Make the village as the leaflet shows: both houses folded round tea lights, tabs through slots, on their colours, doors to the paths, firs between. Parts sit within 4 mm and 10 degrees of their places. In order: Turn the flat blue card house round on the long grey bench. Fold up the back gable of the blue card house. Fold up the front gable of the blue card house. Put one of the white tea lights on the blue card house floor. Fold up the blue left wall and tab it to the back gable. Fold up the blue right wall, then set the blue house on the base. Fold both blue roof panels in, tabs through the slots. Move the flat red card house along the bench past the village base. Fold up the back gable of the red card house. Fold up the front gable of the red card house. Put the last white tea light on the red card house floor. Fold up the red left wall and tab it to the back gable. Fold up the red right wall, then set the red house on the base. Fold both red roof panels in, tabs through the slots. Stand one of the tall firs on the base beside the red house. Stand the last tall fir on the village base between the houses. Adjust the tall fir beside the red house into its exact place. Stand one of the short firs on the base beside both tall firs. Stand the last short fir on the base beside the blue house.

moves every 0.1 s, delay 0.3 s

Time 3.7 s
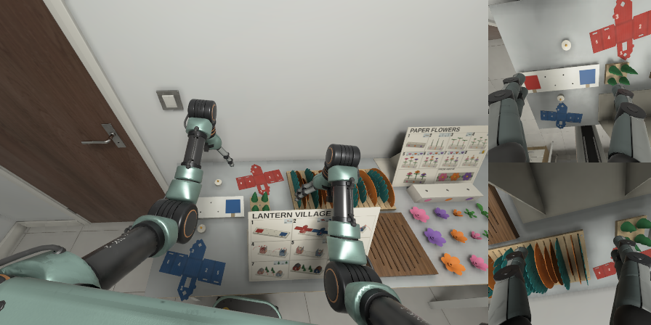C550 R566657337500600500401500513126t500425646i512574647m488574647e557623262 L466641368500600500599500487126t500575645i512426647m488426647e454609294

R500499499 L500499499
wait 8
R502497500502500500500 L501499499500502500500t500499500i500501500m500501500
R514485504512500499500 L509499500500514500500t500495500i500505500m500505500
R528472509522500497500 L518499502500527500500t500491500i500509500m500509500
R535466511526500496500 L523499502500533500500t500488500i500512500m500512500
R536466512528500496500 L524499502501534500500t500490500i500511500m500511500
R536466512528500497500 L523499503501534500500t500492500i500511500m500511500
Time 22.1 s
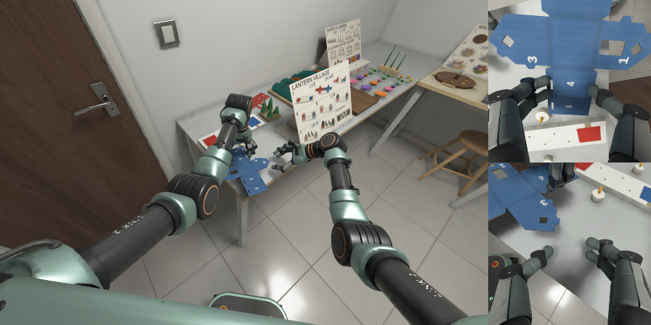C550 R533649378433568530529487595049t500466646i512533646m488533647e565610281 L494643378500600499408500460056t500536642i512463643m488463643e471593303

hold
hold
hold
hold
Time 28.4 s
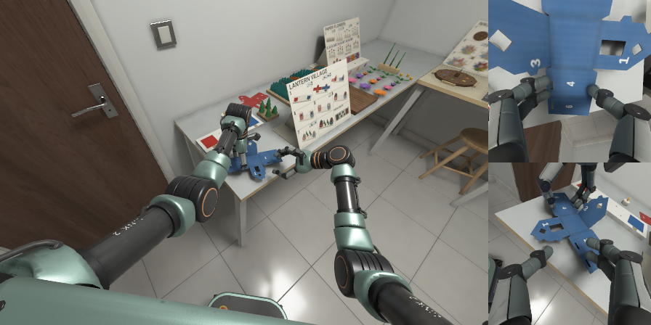C550 R530645369425555538521466592050t500466646i512533646m488533647e563620268 L493650377500600500534500406056t500537642i512463643m488463643e468595301

R479514505 L499501499
R482505507 L499506499500498500500
R488500505 L500513498
L500517499
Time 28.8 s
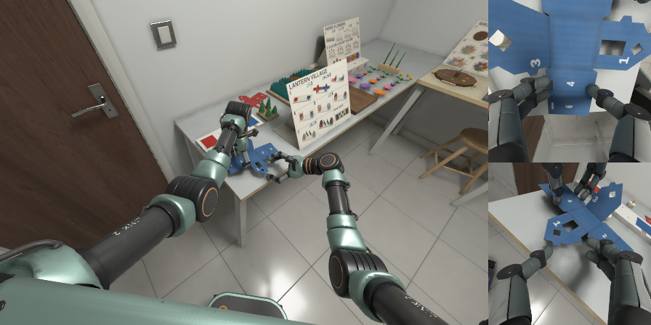C550 R523653370424553539520463591050t500466646i512533646m488533647e559620268 L493649377500600500551500414056t500537642i512463643m488463643e468595302

L500517498
R499498499500500501500 L499511499
R496492501501501505500 L499505498
R492486503502502510500t500501500
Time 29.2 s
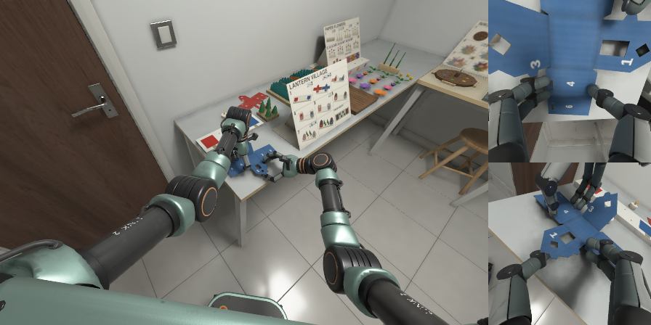C550 R521654372425553539521463590050t500466646i512533646m488533647e557619269 L493656377500600499551500414056t500537642i512463643m488463643e467595302

R490484508502503514500 L500501498
R490485514500505514500
R493488519495506511500
R496493521491507508500
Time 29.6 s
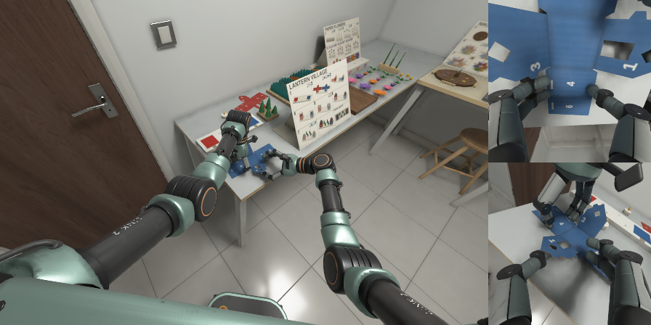C550 R518649374419542542527464589050t500466646i512533646m488533647e557618270 L493657378500600500551500414056t500537642i512463642m488463643e467595302

R498497522489507506500
R500500519490507505500
R501502517491507503500
R502503516491507501500
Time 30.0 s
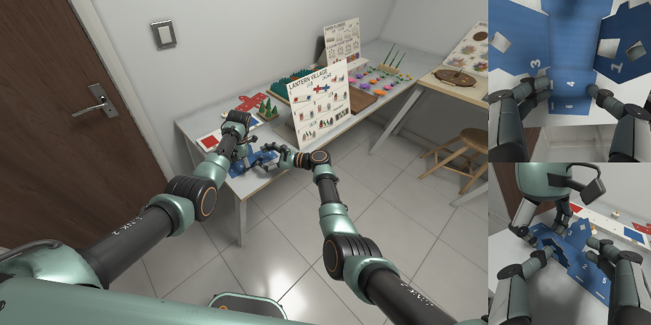C550 R516646383418536545540478589050t500466646i512533646m488533647e557613277 L493657378500600500551500414056t500537642i512463642m488463643e467595302

R501501510494504500500
hold
hold
hold
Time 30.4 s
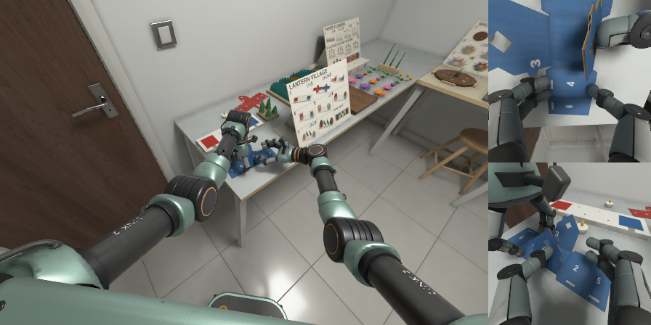C550 R516647389421539547548490587050t500466646i512533646m488533647e558607283 L493657378500600500551500414056t500537642i512463642m488463643e467595302

hold
R507498490500499498500
R516495480500497496500 L500500498
R524493476500494494500 L500499498
R527490478500491493500 L500497498500501500500
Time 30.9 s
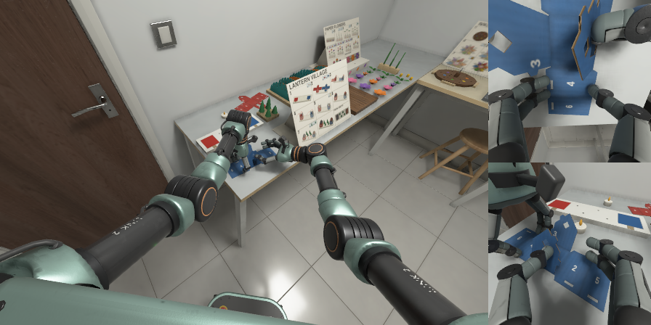C550 R517647388421540547547490588050t500466646i512533646m488533647e558609282 L493657378500600500551500414056t500537642i512463642m488463642e467595302

R528488485499489491500 L499493499500504500500
R526487490498489492500 L499491499500508500500
R519488491498492494500 L500492499500513500500
R513492486499497495500 L500494499500516500500
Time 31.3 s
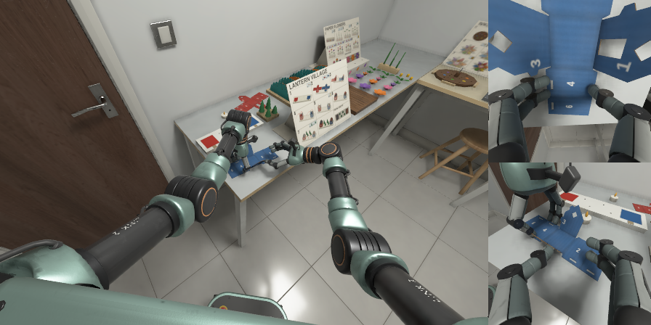C550 R528644379421549538536486592050t500466646i512533646m488533647e564612278 L493656377500600500549500413056t500537642i512463642m488463642e467595302

R507493482499501497500 L500495499500518500500
R506493480499503498500 L499496498500518499500
R505494481499502498500 L499498498500518499500
R506494482499501497500 L499499499501518500500
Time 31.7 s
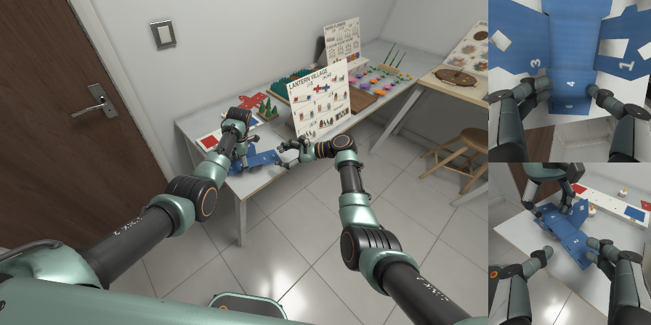C550 R534641374423555532529485594050t500466646i512533646m488533647e567613276 L493654377499600500530500404056t500537642i512463642m488463642e468595302

R508493485499499497500 L500500499501518500500
R510492488498498497500 L500500498500518500500
R511492490498498497500 L500501499500518500500
R511492490499498498500 L499501499500517500500
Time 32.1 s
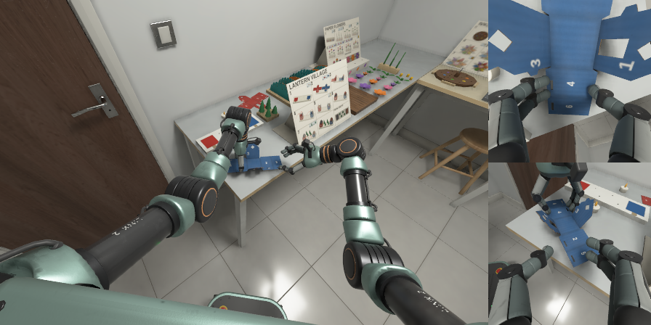C550 R538638367426559533531485594050t500466646i512533646m488533647e569617270 L493654377500600500504500400056t500537642i512463642m488463642e468596301

R507493490500498499500 L499503499500513500500
R504495491 L499504498500509500500t500494498i500504499m500504499
L500503498500505500500t500498500i500501500m500501500
R500498498 Lt500501501i500499501m500499501
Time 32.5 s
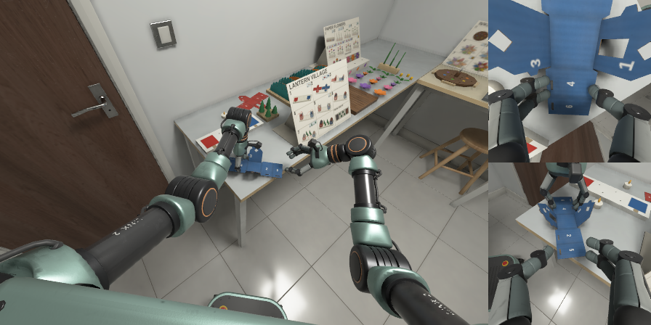C550 R542636363427561530528486595050t500466646i512533646m488533647e572617268 L493655377500600500480500402056t500537642i512463642m488463642e467595302

Lt500502504i500498504m500498504
L499498499t500504503i500496504m500496504
Lt500509503i500492503m500492503
Lt500509501i500492501m500492501
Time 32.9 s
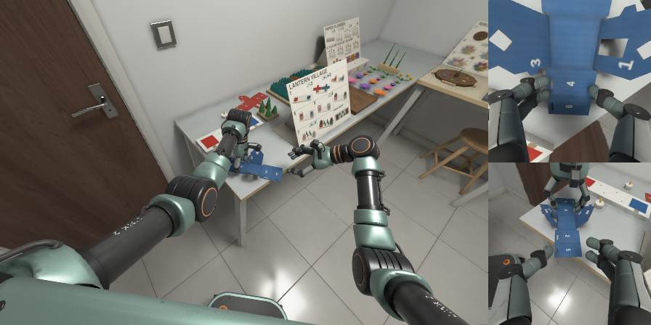C550 R542635362427561530527486595050t500466646i512533646m488533647e573618268 L493656377500600500476500403059t500538643i512462644m488462644e467595302

Lt500508500
Lt500505500i500496500m500496500
hold
hold
